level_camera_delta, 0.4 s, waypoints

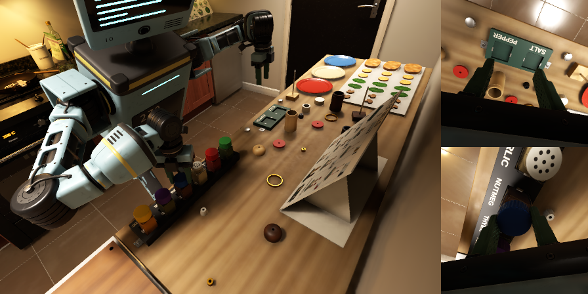R -183 537 508, -1 100 0, 100 1 -5, 44. L 135 438 962, 1 100 -1, 56 0 83, 58. Base. Camera 1479, -7 64 77, 99 10 0

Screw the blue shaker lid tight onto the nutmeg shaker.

R500500500499599499496 L500500500
